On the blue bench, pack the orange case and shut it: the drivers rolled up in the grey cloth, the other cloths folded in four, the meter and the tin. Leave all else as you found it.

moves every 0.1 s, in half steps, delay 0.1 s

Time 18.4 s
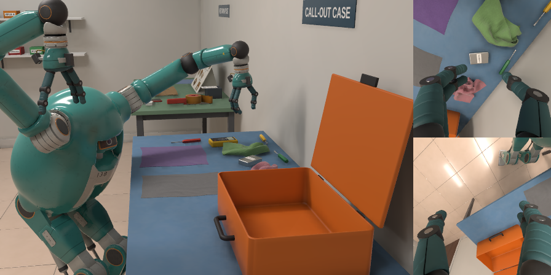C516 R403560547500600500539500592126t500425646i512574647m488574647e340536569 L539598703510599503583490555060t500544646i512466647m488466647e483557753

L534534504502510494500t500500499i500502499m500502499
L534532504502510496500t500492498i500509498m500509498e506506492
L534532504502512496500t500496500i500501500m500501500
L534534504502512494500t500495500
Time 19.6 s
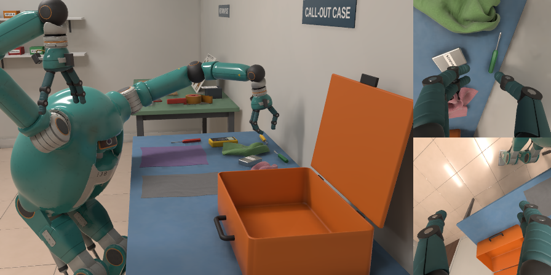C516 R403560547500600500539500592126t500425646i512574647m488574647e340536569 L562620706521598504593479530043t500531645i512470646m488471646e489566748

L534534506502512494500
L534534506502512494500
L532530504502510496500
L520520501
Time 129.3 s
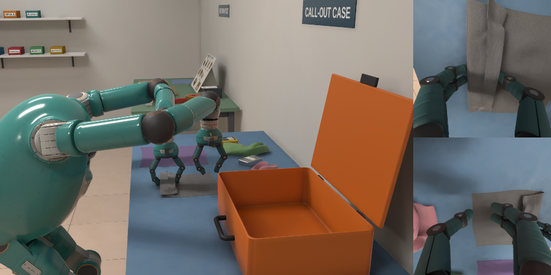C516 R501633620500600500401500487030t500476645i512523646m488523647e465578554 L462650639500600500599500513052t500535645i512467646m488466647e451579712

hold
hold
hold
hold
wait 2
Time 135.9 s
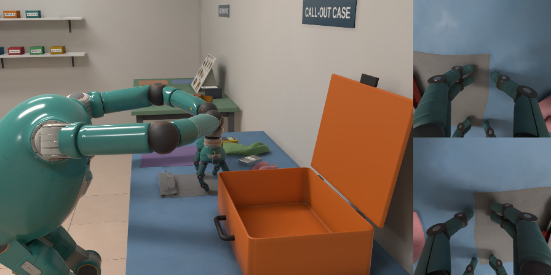C516 R504650625500600499401500487030t500476645i512523646m488523647e468587559 L500650661500600500599500513030t500524646i512477647m488477647e450584716

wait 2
R500502500 L500502500
R500504500 L500504500
R500506500 L500506500
R500506500 L500506500
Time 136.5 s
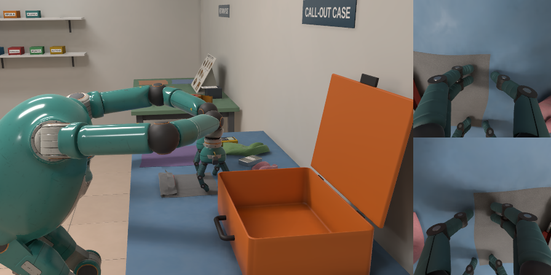C516 R504651625500600499401500487030t500476645i512523646m488523647e468587559 L500650661500600500599500513030t500524646i512477647m488477647e450585716

R500506500 L500508500
R500506500
Rm500501500
hold
Li500499500
Rm500501501
Rt500504500i500497500m500497500 L502506500500500498500t500496500i500504500m500504500
Rt500505500i500496500 Lt500495500m500505500
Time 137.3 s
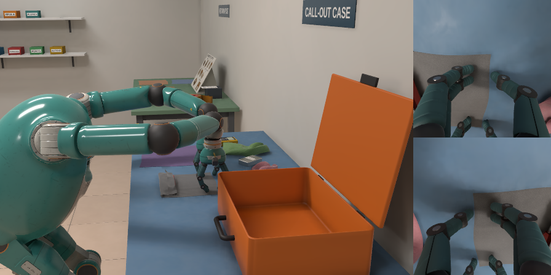C516 R504651625500600500401500487030t500476645i512523646m488522646e468588559 L500651661500600500599500513029t500524646i512477646m488477647e450585716

Rm500496500 Lt500495500i500504500m500505500
Rt500505500i500496500m500496500 Lt500495500i500504500m500505500
Rt500505500i500496500 Lt500495500i500504500m500505500
Ri500496500m500496500 Lt500495500i500504500
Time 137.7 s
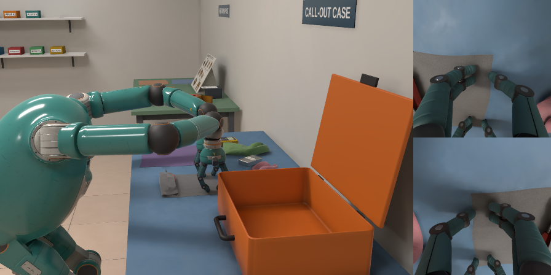C516 R504651625500600500401500487022t500480645i512519646m488519646e468588559 L500651660500600500599500513020t500519646i512482646m488482646e450585716

Rt500505500i500496500 Lt500495500i500504500m500504500
Rt500505500i500496500m500496500 Lt500495500i500504500m500504500
R500506498i500496500 Lt500495500i500504500m500504500
Rt500505500i500496500m500496500 Lt500495500i500504500m500504500
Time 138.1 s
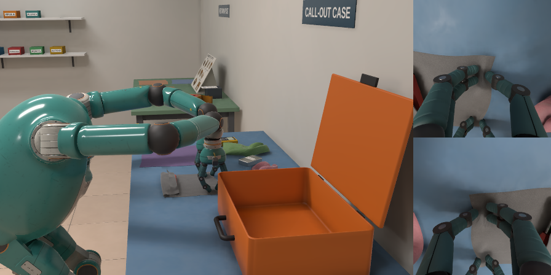C516 R504651625500600500401500487012t500486645i512515646m488515646e468587559 L501651660501600500599499513010t500513646i512486646m488487646e450585716

Rt500504500i500496500 Lt500495500i500504500m500504500
Rt500504500i500496500m500496500 L500508502t500495500i500504500m500504500
Rt500504500i500496500 Lt500495500i500504500m500505500
Rt500504500i500496500m500496500 Lt500495500i500504500
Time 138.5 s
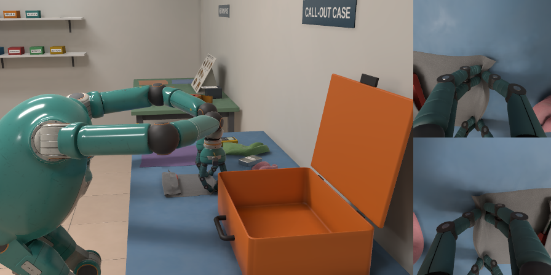C516 R504651625500600500401500487004t500490645i512510646m488511646e468587559 L501651661501600500599499513000t500508646i512491646m488491646e450585716

R500508500t500504500i500496500 L498506502t500495500i500504500m500505500
Rt500504500i500496500m500496500 Lt500495500i500505500m500505500
Rt500504500i500496500 Lt500498499m500506499
R498506498t500505500i500495500m500496500 Li500507499m500507499
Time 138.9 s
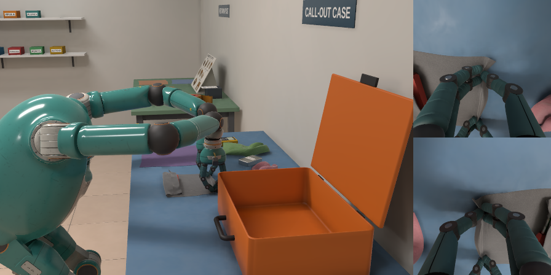C516 R504651625500600500401500487000t500494645i512507646m488508646e468588559 L501650661501600500599499513000t500506647i512493647m488493648e450585716

Rt500503500m500495500 Lt500493497i500504498m500505498
R500508498t500501500i500494500 Lt500487494i500508496m500509496
Rt500501499i500498499m500493499 L502508502t500481491i500512494m500513494
R500508498t500506497i500495498m500496498 L502506502t500480490i500514493m500514493
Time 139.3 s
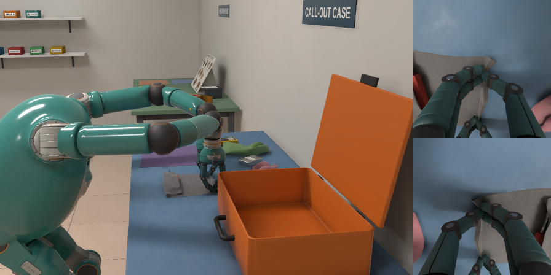C516 R504651625500600500401500487000t500494647i512506648m488507648e468587559 L500650660501600499599499513000t500506647i512494647m488494648e450585716

Rt500513494i500491496m500492496
R502506498t500519491i500486494m500488494
Rt500520490i500485493m500486493 L500508502t500481490
hold
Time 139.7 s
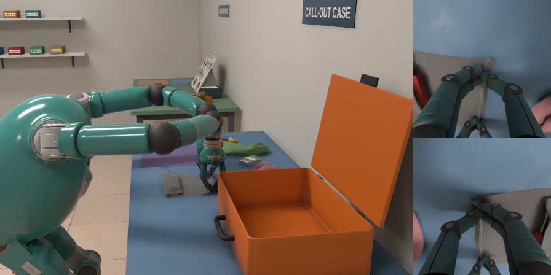C516 R504651625500600500401500487000t500494646i512505647m488505647e468587559 L500650660501600499599500513000t500505646i512494647m488494647e450585716

R500506498 L500506502
hold
R502508498
L500508502
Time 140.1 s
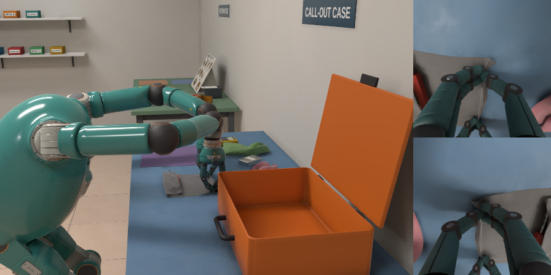C516 R504651625500600500401500487000t500495646i512505647m488505647e468587559 L500650660501600499599499513000t500505646i512494647m488494647e450585716

R500506498
hold
hold
hold
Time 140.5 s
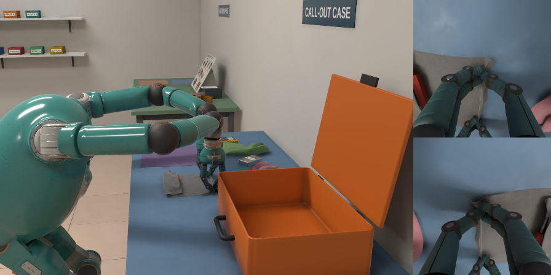C516 R504651625500600500401500487000t500495646i512505647m488505647e468587559 L500650660501600499599499513000t500505646i512494647m488495647e450585716

L500506502
hold
hold
hold
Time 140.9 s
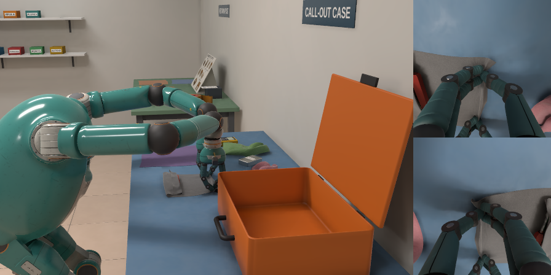C516 R504651625500600500401500487000t500495646i512505647m488505647e468587559 L500650660501600499599499513000t500505646i512494647m488495647e450585716

hold
hold
hold
hold
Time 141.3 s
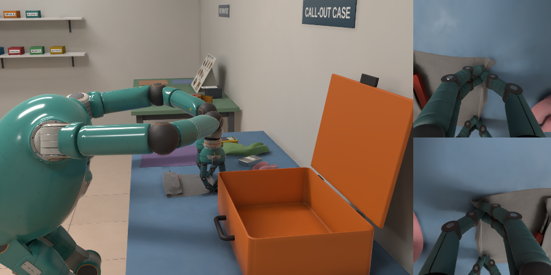C516 R504651625500600500401500487000t500495646i512505647m488505647e468587559 L500650660501600499599499513000t500505646i512494647m488495647e450585716

hold
R500502498 L500500502
R500494498 L500496500
R500488500500502500500 L500490500502498502500
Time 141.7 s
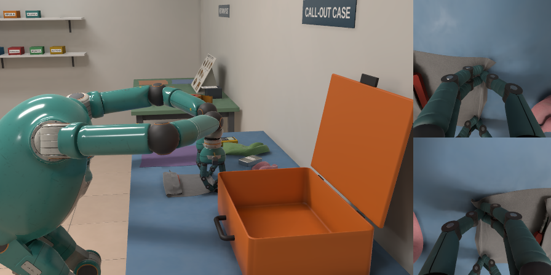C516 R504651625500600500401500487000t500495646i512505647m488505647e468587559 L500650660500600500599500513000t500505646i512494647m488495647e450585716

R498484500 L498486498
R496484500 L496484498
R494484500 L494484500
R494484500 L494484500
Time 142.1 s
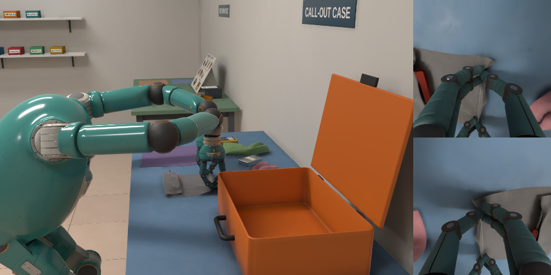C516 R504648625500600500401500488000t500495646i512505647m488505647e468586559 L500648660500600500599500514000t500505646i512494647m488494647e450583716

R494484500 L492484500
R494482498 L492484500
R494482498 L494484500
R494484500 L494484500
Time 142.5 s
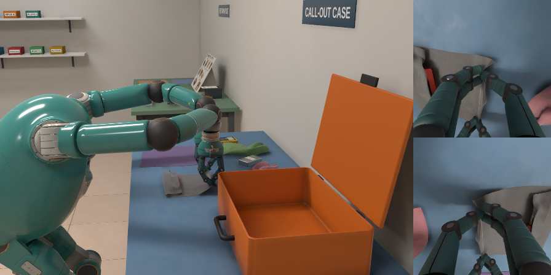C516 R502644625500600500401500487000t500495646i512505647m488505647e467584558 L498644660500600500599500514000t500505646i512494647m488494647e450581717

R494486500 L494484500
hold
L498498500
R500500500
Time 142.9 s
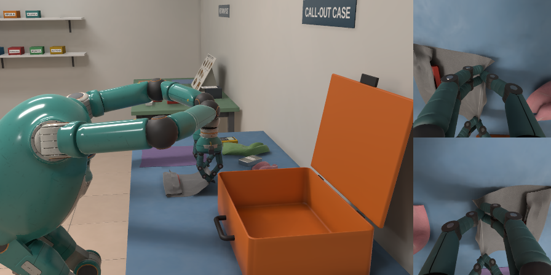C516 R501641625500600500401500488000t500495646i512505647m488505647e467583558 L497641660500600500599500514000t500505646i512494647m488494647e449580717

hold
hold
hold
hold
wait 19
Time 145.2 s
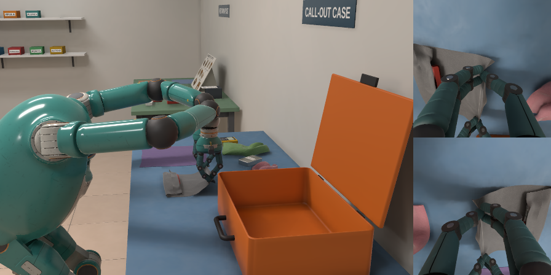C516 R501641625500600500401500488000t500495646i512505647m488505647e467583558 L497641660500600500599500514000t500505646i512494647m488494647e449580717

hold
hold
hold
hold
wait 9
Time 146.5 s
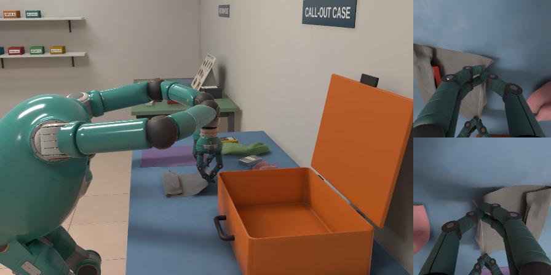C516 R501641625500600500401500487000t500495646i512505647m488505647e467583558 L497641660500600500599500514000t500505646i512494647m488494647e449580717

hold
hold
hold
hold
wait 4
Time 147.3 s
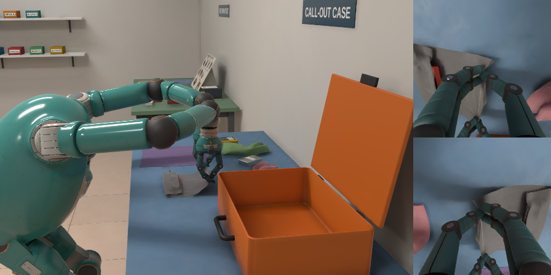C516 R501641625500600500401500488000t500495646i512505647m488505647e467583558 L497641660500600500599500514000t500505646i512494647m488494647e449580717

hold
R494488500 L494488500
R486476499 L486476497
R482470499500498500500 L480470497
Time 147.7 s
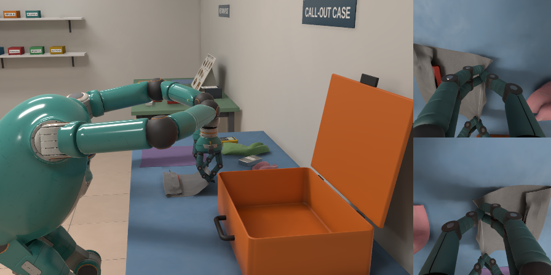C516 R501640625500600500401500488000t500495646i512505647m488505647e467582557 L497640660499600500599500514000t500505646i512494647m488494647e449579717

R482470499 L480472497
R484470499 L482472497498502500500
R484472499 L482472497
R478476497 L478476497
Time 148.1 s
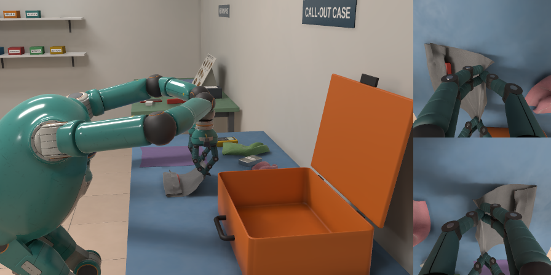C516 R497634624500600500401500487000t500495646i512505647m488505647e466579556 L492634659500600500599500513000t500505646i512494647m488494647e448576719

R472480496 L474480496
R472482496 L472482496
R472484496 L472482496
R472484496 L472482496
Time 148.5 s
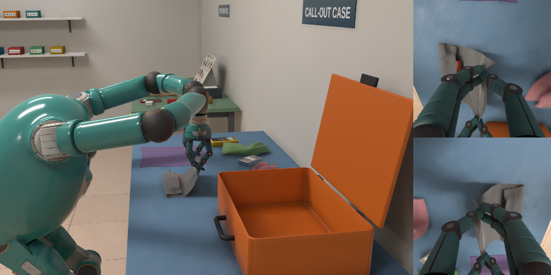C516 R492629624500600500401500487000t500495646i512505647m488505647e465576554 L487629658500600500599500513000t500505646i512494647m488494647e446573721

R472484496 L472484496
R470486496 L470488496
R468492496 L468492494
R468494496 L468494494
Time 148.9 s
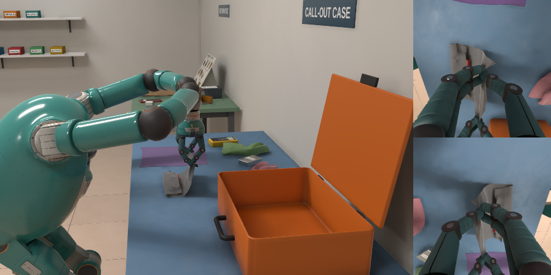C516 R485626623500600500401500487000t500495646i512505647m488505647e464574551 L481626657500600500599500513000t500505646i512494647m488494647e445571723

R468494496 L468494496
R468494494 L468492496
R468494496e493490488 L468494496500500500500
R470498496e493490490 L470498496500500498500e494488506
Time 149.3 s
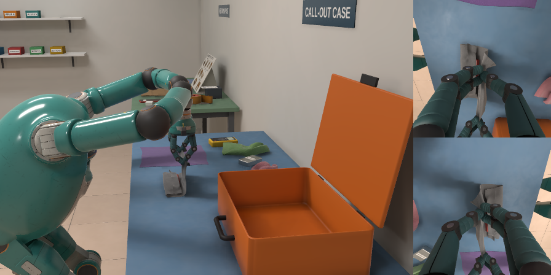C516 R478624622500600500401500487000t500495646i512505647m488505647e462573549 L474624656500600500599500513000t500505646i512494647m488494647e444569725

R470504496500500498500 L472504496e494488504
R472508496 L472508496500500498500
R472510496500500498500 L472508496500500496500
R472508496500500498500 L472506496
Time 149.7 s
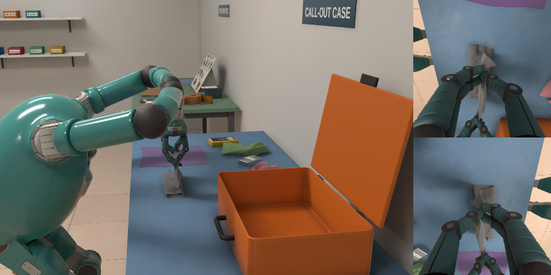C516 R472625621501600500401501487000t500495646i512505647m488505647e461572546 L467625656501600500599499513000t500505646i512494647m488494647e442567727

R472508496500500496500 L472508496500500498500
R472508496 L472508496500500498500
R472508496502500498500 L472508496500500496500
R472514496502500496500 L472514494500500496500
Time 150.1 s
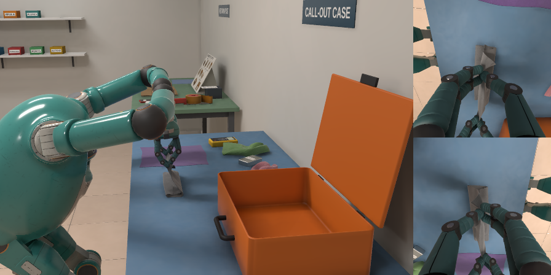C516 R465626620504600500401504487000t500495646i512505647m488505647e460572545 L461626655504600500599496513000t500505646i512494647m488494647e441567728

R472522496500500496500 L470522494502500496500
R472524496500500496500 L470524496502500496500
R472524496500500496500 L472524496500500496500
R472524496500500496500 L472524496500500496500
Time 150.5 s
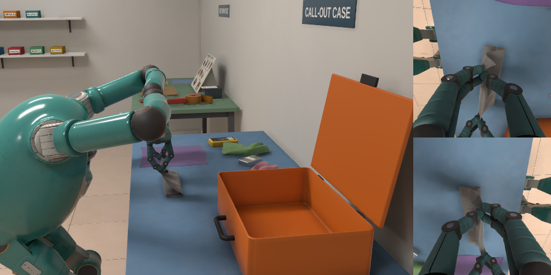C516 R459630619507600501401507487000t500495646i512505647m488505647e460573543 L455630654508600501599492513000t500505646i512494647m488494647e442567728

R472526496500500496500 L474524496500500496500
R478526497500500496500 L478524497
R486524499500500496500m500487494 L484526497500500498500
R488524499e502502502 L488526499500500496500
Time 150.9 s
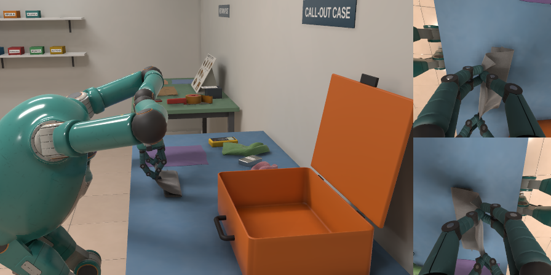C516 R454636618510599502401510487000t500495646i512505647m488505647e461575544 L449636653510599501599490513000t500505646i512494647m488494647e443569727

R488524497500500498500e502504504 L488524499
R488524497500500496500 L488524497500500498500
R488524499 L488524497500500498500
R492522500500500498500 L492522500500500498500
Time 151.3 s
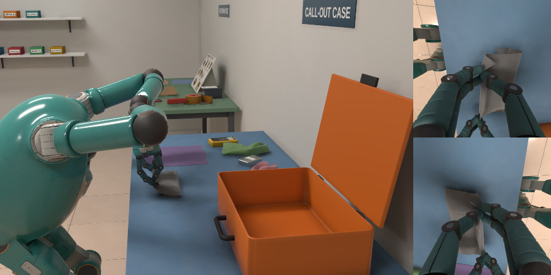C516 R451641618513599502402513487000t500495646i512505647m488505647e461576544 L446641653513599501598487513000t500505646i512494647m488494647e444571726

R498516500 L498518500
R500516500 L500516500
R500516500 L500516500
R500516500 L500516500e502504496
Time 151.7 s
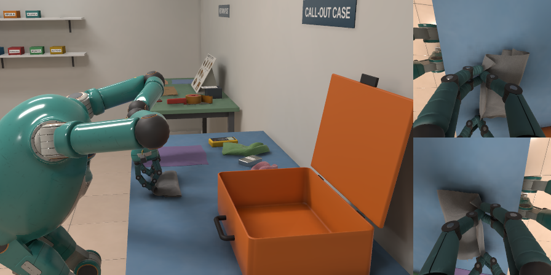C516 R450645618514599502402514487000t500495646i512505647m488505647e462579545 L445646653514599501598486513000t500505646i512494647m488494647e445574725

R498514500 L500514500
R498510500 L500508500
hold
hold
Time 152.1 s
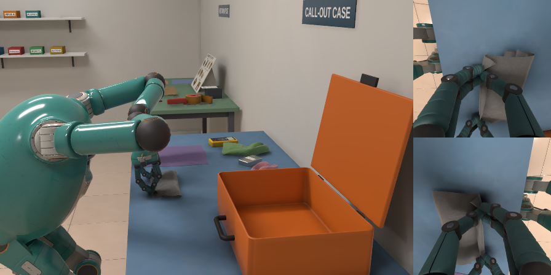C516 R450648618514599502402514487000t500495646i512505647m488505647e463581545 L445648653514599501598486513000t500505646i512494647m488494647e445575725

hold
hold
hold
hold
hold
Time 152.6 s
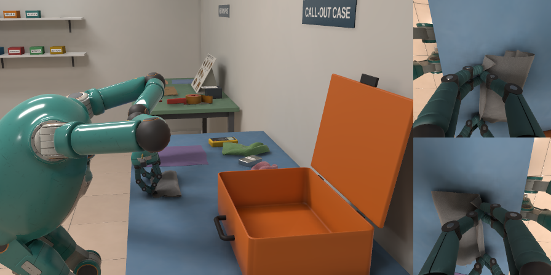C516 R450648618514599502402514487000t500495646i512505647m488505647e463581545 L445648653514599501598486513000t500505646i512494647m488494647e445575725

hold
hold
hold
hold
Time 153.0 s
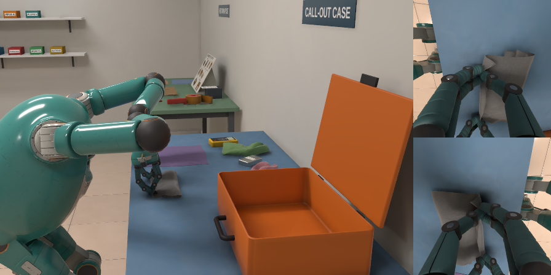C516 R450648618514599502402514487000t500495646i512505647m488505647e463581545 L445648653514599501598486513000t500505646i512494647m488494647e445575725

hold
hold
hold
hold
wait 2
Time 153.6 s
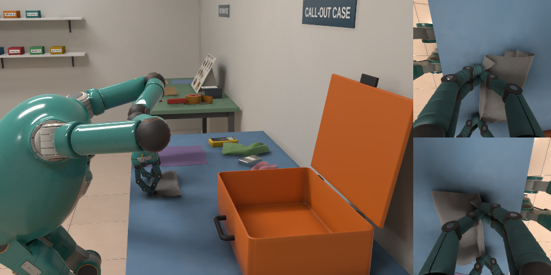C516 R450648618514599502402514487000t500495646i512505647m488505647e463581545 L445648653514599501598486513000t500505646i512494647m488494647e445575725

R498500500i500486493 L498500500
R496500498t500511493i500492495m500493496 L496500500t500488493i500508495m500508495
R494498498t500496498i500505498m500505499 L494500498t500503497i500496498m500496498
R494498500t500485500i500514500m500514500 L494498498t500515499i500487499m500487499
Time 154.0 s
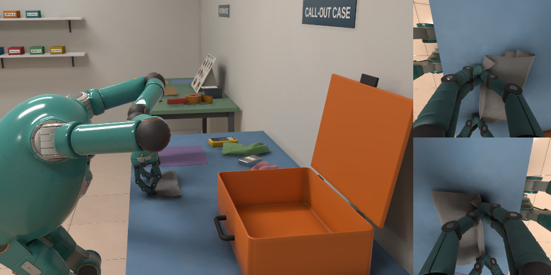C516 R449648618514599502402514487000t500495646i512505647m488505647e463581545 L445648653514599501598486513000t500505646i512494647m488494647e445575725

R494496500t500483500i500516500m500516500 L494496500t500518500i500486500m500485500
R494494500t500486501 L492494500i500488501
Rt500494500i500506500m500506500 Lt500506501i500494501m500494501
Lt500501500
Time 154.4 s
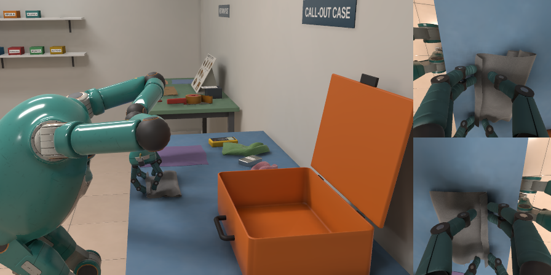C516 R448648618514599502402514487022t500480645i512519646m488519646e463580545 L443648652514599501598486513022t500520645i512481646m488481646e446574724

hold
hold
R500492500500500502500t500492500i500508500m500508500 L502492502500500502500t500503500i500498500m500498500
R502484500500500506500t500484500i500516500m500516500 L502484502500500506500t500503500
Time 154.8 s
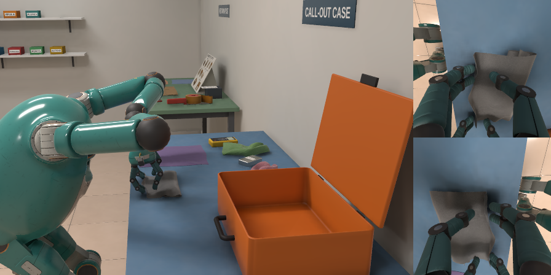C516 R448647618514599502402514487025t500478645i512521646m488521646e463580546 L443648652514599501598486513025t500521645i512479647m488479647e446574724

R502480500500500506500t500477500i500523500m500524500 L502480502500498506500
R502482500500500506500t500477500i500524500m500524500 L504482502500498506500
R502482500500500506500 L504482504500500506500
R506482500500500506500i500509500 L504482506500500506500
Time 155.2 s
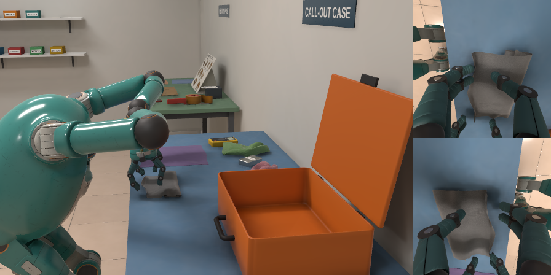C516 R448644618510600502401510487068t500457646i512542647m488542647e462579544 L444644653509600501599490514030t500524645i512477647m488477647e444573726

R516482507500500506500m500503500 L507482516500500504500
R527484516 L514484527500500504500
R531484520498500504500 L516484533500500504500
R531484520498500504500e505488518 L516484535500500504500
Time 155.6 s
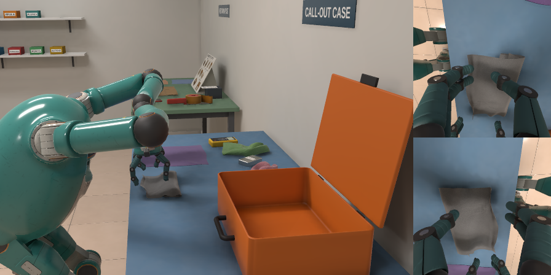C516 R451640619506600501401506487084t500449646i512550647m488550647e462577545 L445640656506600501599494514030t500524645i512477647m488477647e442571730

R531484518500500504500 L516484535500500504500
R531484518 L516486533
R531484518500500502500 L516486533500500504500
R533484518500500504500 L516484533e479492523
